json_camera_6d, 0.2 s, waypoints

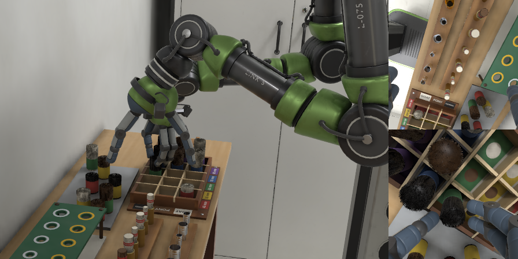R -95 66 1503, -12 94 31, 59 32 -74, 33, tips 0 -26 145, 12 24 146, -12 25 147. L -80 48 1135, -5 93 36, -99 0 -14, 126, tips 0 75 145, 12 -74 147, -12 -74 147. Base. Camera 675, 5 -93 -36
{"right": {"position": [-0.095, 0.066, 1.503], "rotation": [0.799, -0.094, 0.594, 0.590, 0.315, -0.743], "gripper": 0.033, "thumb": [0.000, -0.026, 0.145], "index": [0.012, 0.024, 0.146], "middle": [-0.012, 0.025, 0.147]}, "left": {"position": [-0.080, 0.048, 1.135], "rotation": [0.127, 0.358, -0.925, -0.991, 0.002, -0.135], "gripper": 0.126, "thumb": [0.000, 0.075, 0.145], "index": [0.012, -0.074, 0.147], "middle": [-0.012, -0.074, 0.147]}, "base": [0.000, 0.000, 0.000]}

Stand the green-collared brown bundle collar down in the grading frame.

{"right": {"position": [-0.110, 0.058, 1.470], "rotation": [0.792, -0.112, 0.600, 0.601, 0.315, -0.734], "gripper": 0.034, "thumb": [0.000, -0.026, 0.145], "index": [0.012, 0.025, 0.146], "middle": [-0.012, 0.025, 0.147]}, "left": {"position": [-0.080, 0.048, 1.135], "rotation": [0.127, 0.358, -0.925, -0.991, 0.002, -0.136], "gripper": 0.126, "thumb": [0.000, 0.075, 0.145], "index": [0.012, -0.074, 0.147], "middle": [-0.012, -0.074, 0.147]}, "base": [0.000, 0.000, 0.000]}
